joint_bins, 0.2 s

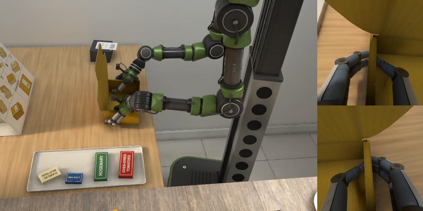R joints -16 -4 96 40 -55 68, 560 -41 26, 67 5 -74, 14 -99 7, 4, tips 0 -14 144, 12 7 146, -12 6 145. L joints 3 -14 105 44 -56 66, 525 191 26, 65 11 -75, 15 -99 -2, 4, tips 0 12 143, 12 -9 146, -12 -9 145. Torso joints 721. Base. Camera 212 1328 1096, 7 -77 -64, -99 -13 5

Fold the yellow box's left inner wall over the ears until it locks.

129 129 128 127 125 130 0 128 118 132 128 136 132 128 138 133 128 128 127 129 130 127 0 128 137 132 128 120 131 128 120 132 128 128 128 128
